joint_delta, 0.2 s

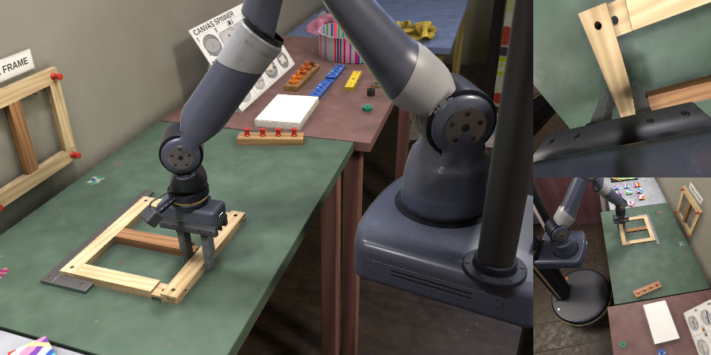R joints -36 49 92 0 40 117, 416 260 15, -1 0 -100, 99 16 -1, 31. Torso joints 541. Base. Camera -142 884 615, 48 -74 -47, -85 -52 -5

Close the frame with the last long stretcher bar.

R500502495501493491469 B500500500
